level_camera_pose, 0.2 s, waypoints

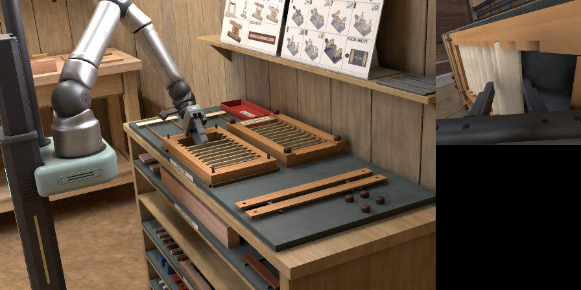R -95 589 1726, 32 64 -70, -27 77 59, 44. Base. Camera 640, -3 33 94, 100 8 0
R476647682532564430473577559044 B500500500

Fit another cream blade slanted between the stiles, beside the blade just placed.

R475645684532564430473577559044
